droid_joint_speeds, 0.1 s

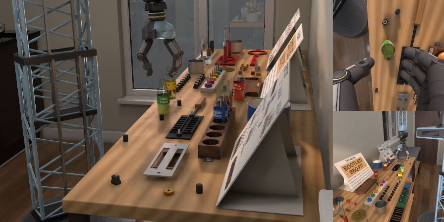R joints -21 50 2 132 11 -5 -32, 473 180 170, 3 3 -100, 73 69 5, 64, tips 0 -44 176, 30 42 178, 0 43 178, -30 42 178. Torso joints 863. Base. Camera 1930 -724 546, -81 51 -30, 54 84 -3

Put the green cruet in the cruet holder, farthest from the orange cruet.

[-0.02, 0.24, 0.02, -0.13, 0.00, -0.11, 0.02, 0.58, 0.000, 0.000, 0.000, 0.000, 0.000, 0.000, 0.000, 0.000, 0.000, 0.000, 0.000, 0.000, 0.001, 0.000, 0.000, 0.00]
